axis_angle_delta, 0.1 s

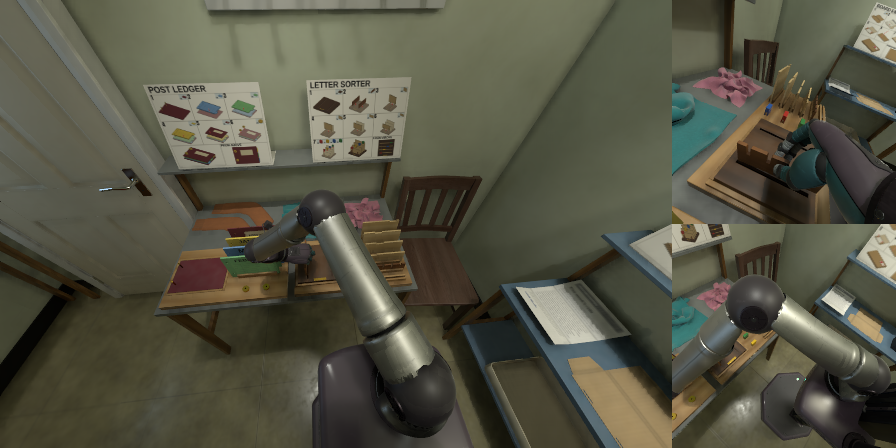R 543 225 105, 34 -13 -93, 4 -99 15, 3, tips 15 38 125, 23 57 125, 6 55 125, -10 41 63, -22 39 57. Base. Camera 22 149 867, 66 -6 -75, -9 -100 0

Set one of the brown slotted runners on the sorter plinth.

position: 0.1 0.2 -0.2; rotation: -0.02 -0.28 -0.96 1.0; gripper: 0.0; thumb: 0.0 0.4 -0.1; index: 0.0 -0.1 0.0; middle: 0.0 -0.1 -0.1; ring: 0.0 0.0 0.0; little: 0.0 0.0 0.0
